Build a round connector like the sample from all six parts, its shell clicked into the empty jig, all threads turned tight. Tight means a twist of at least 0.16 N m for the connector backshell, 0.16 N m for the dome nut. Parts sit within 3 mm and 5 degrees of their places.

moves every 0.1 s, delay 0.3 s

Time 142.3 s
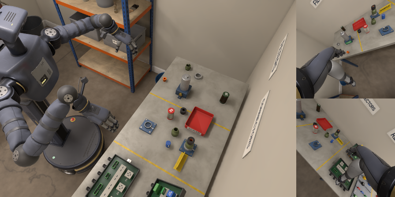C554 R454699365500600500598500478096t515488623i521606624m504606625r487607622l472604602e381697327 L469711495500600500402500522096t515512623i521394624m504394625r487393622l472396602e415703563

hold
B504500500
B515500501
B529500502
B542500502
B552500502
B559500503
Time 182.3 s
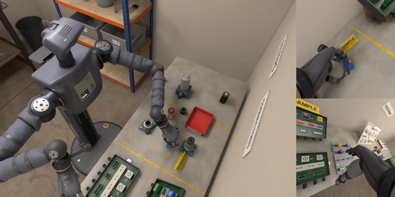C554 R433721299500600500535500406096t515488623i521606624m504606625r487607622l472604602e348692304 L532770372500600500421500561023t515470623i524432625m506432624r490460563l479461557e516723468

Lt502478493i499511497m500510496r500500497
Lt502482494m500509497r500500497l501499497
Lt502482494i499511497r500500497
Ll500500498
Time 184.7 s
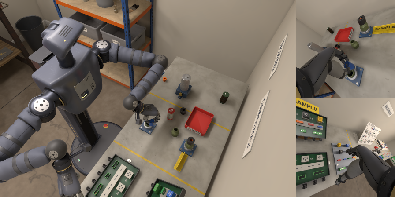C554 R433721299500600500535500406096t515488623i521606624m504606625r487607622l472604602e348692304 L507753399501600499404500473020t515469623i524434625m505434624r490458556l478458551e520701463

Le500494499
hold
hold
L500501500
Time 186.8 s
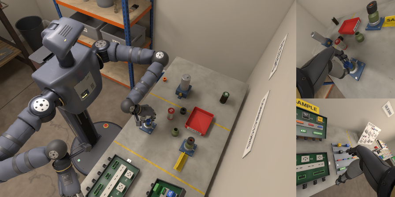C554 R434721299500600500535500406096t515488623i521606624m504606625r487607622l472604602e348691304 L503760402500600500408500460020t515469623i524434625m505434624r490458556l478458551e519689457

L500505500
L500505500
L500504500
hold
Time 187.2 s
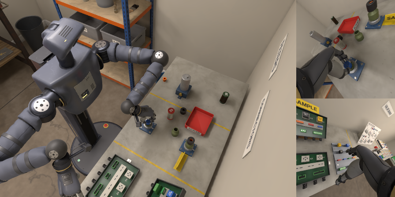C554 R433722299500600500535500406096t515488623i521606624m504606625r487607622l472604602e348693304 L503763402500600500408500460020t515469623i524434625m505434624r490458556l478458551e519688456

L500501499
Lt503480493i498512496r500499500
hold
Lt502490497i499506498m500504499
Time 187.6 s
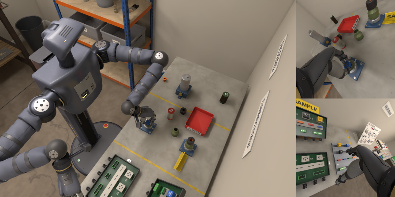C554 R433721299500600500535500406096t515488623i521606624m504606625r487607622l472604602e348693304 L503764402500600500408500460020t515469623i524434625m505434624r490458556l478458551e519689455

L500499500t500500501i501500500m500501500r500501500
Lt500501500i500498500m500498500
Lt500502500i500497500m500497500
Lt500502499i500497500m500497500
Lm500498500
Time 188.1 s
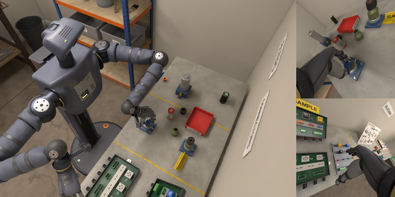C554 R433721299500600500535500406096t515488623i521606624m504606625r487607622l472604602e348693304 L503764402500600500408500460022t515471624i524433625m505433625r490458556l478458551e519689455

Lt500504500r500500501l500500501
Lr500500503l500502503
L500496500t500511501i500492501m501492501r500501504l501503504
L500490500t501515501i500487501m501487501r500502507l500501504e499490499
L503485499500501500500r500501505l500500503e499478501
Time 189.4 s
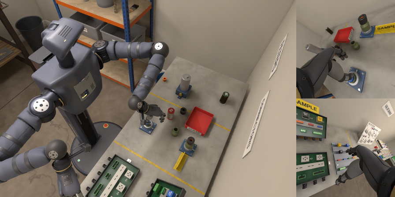C554 R433721299500600500535500406096t515488623i521606624m504606625r487607622l472604602e348692304 L515756399500600500402500482058t515490624i524417626m506417625r490460565l479460558e519679463

L536504491499519499500
L527504493499512499500
L517505496499507500500
L508504498500504500500
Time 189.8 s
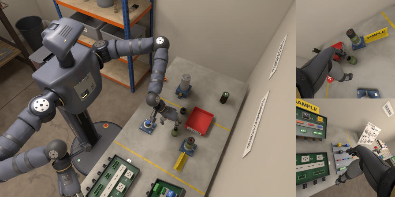C554 R433721299500600500535500406096t515488623i521606624m504606625r487607622l472604602e348692304 L535756393499600500403499523058t515490624i524417626m506417625r490460566l479460559e521680475

L503502499
hold
hold
hold
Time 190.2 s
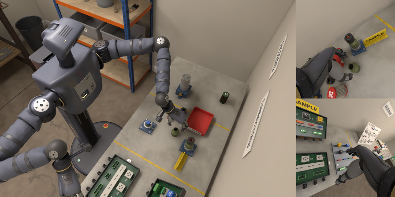C554 R433721299500600500535500406096t515488623i521606624m504606625r487607622l472604602e348692304 L544758391500600500407500536058t515490624i524417626m506417625r490460566l479460559e521682477

L500505500
L501510500
L501519500e501507495
L500525500t500496500i500503500m500504500
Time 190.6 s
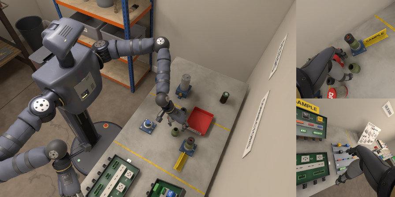C554 R433721299500600500535500406096t515488623i521606624m504606625r487607622l472604602e348692304 L544758391500600500407500536058t515490624i524417626m506417625r490460566l479460559e521682477

L500527500t500494500i499502500m500503500
L500524500t500497500i500503500m500503500
L500517501t500493499i499503499m500504499
L500510501t501486498i500508499m500508498r500500497l500500497
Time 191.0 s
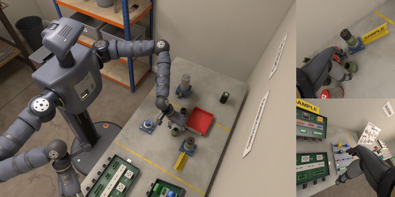C554 R433721299500600500535500406096t515488623i521606624m504606625r487607622l472604602e348692304 L544767391500600500407500536055t515488624i524418626m506419625r490460566l479460559e521685475

L500504500t500496500i500505500m500505500r500500501l500501500
Lt500504501i500504501m500504501r500500501
Lt500497500i500501500m500501500
Lt501486498i499506499m500505499r500500498l501499498
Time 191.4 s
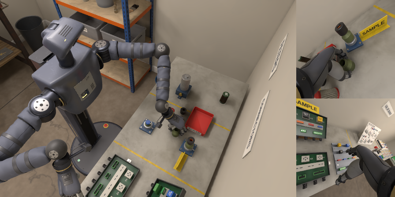C554 R433721299500600500535500406096t515488623i521606624m504606625r487607622l472604602e348692304 L544774391500600500407500536040t515479624i523424625m506424624r490460564l478460558e522690474

Lt502476494i499509497m500508497r500500497
Lt502477495i499511498m500510497
Lt502477494i499513497m500513496r500500497l501500498
Lr500500497l500500498
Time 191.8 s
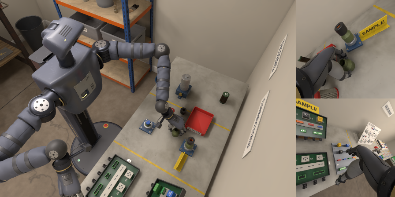C554 R433721299500600500535500406096t515488623i521606624m504606625r487607622l472604602e348692304 L544774391500600500407500536039t515479624i523425625m506426625r490460565l479461558e522691473

Lt501478494l500500498
Lm499512497r500500497l500500498
L500499500
L500493500500499500500t502477494r500499497l500499498
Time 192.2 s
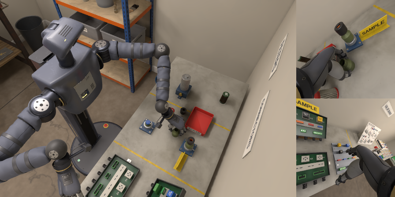C554 R433721299500600500535500406096t515488623i521606624m504606625r487607622l472604602e348692304 L544774391500600500407500536037t515478624i524426625m506426625r490460561l479460555e522691473

L499486500500497500500
L496476501500489500500e499485497
L491469503500481500500r499499498l500499498e498480491
L482467505500472500500
L473470508500465500500
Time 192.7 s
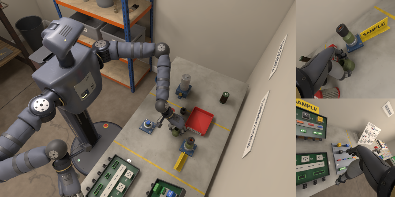C554 R434721299500600500535500406096t515488623i521606624m504606625r487607622l472604602e348692304 L544771391500600500406500534037t515479624i524426625m505426625r490459558l479459553e521689474

L465478509500462500500r500498499
L462487510501460500500e496498471
L461494511501459501500e495500470
L460497511501460501500e492493468
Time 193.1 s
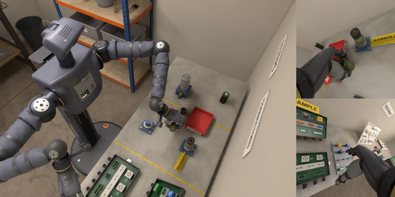C554 R433721299500600500535500406096t515488623i521606624m504606625r487607622l472604602e348692304 L537758393500600499400500496037t515479624i524426625m505427625r490458556l478458551e521683469

L459499512501463500500e492491473
L462500511501467500500e494497480
L472501509501476500500
L483501506501486501500
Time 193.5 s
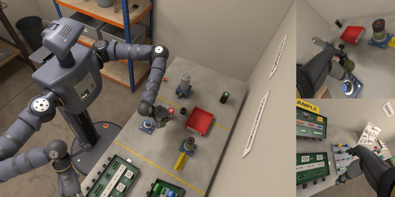C554 R434721299500600500535500406096t515488623i521606624m504606625r487607622l472604602e348692304 L521754398500600499419499442037t515479624i524426625m505427625r490457556l478458551e518681457

L480504499501495503500e489475483
L479505499501497503500e466431464
L491500504500492499500e450416460
L499498506499490498500e460446474
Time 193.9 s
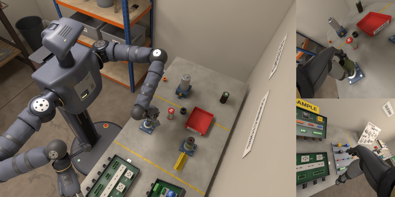C554 R433721299500600500535500406096t515488623i521606624m504606625r487607622l472604602e348692304 L509754401500600500444500417037t515479624i524426625m505427625r490457556l478458551e517681451

L499500504499493499500e481480488
L499503504e494496495
hold
hold
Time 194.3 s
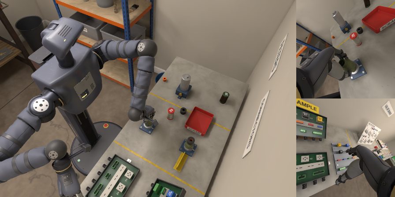C554 R433722299501600500535500406096t515488623i521606624m504606625r487607622l472604602e348692304 L503756402500600500452500412037t515479624i524426625m505427625r490457556l478458551e501655437

L498499499
hold
hold
hold
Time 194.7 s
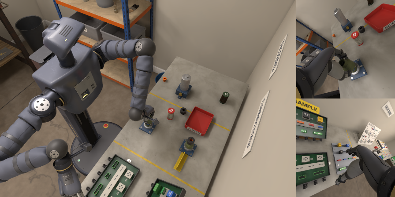C554 R434721299500600500535500406096t515488623i521606624m504606625r487607622l472604602e348692304 L504757403500600500454500411037t515479624i524426625m505427625r490457556l478458551e499653436

L499501500
Le497499497
L497501499
L497502499e495498495
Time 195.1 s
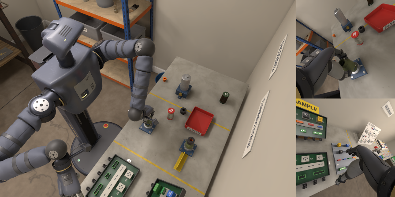C554 R434721299500600500535500406096t515488623i521606624m504606625r487607622l472604602e348692304 L503756403500600500454500411037t515479624i524426625m505427625r490457556l478458551e499654436

L498504500e496499495
L500504501e497500496
L501504501e498501497
L500505500e498502496
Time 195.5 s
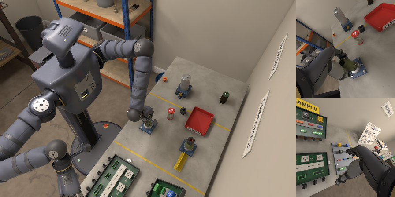C554 R433721299500600500535500406096t515488623i521606624m504606625r487607622l472604602e348692304 L502757402500600500454500411037t515479624i524426625m505427625r490457556l478458551e498653434

L500505500e499502496
L500505500e499502496
L500504500e498502496
L500505500e498502496
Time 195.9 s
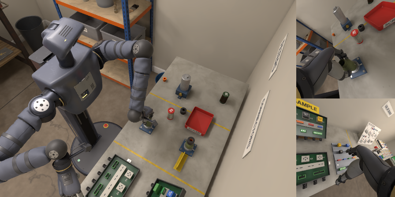C554 R433721299500600500535500406096t515488623i521606624m504606625r487607622l472604602e348692304 L502759403500600500454500411037t515479624i524426625m505427625r490457556l478458551e497653433

L500505500e498502496
L499506500e499502497
L499506500e499503496
L499505499e499502497
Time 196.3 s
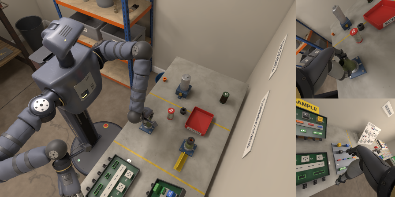C554 R433721299500600500535500406096t515488623i521606624m504606625r487607622l472604602e348692304 L502761403500600500454500411037t515479624i524426625m505427625r490457556l478458551e496654431

Le499502498
L498502500
hold
hold
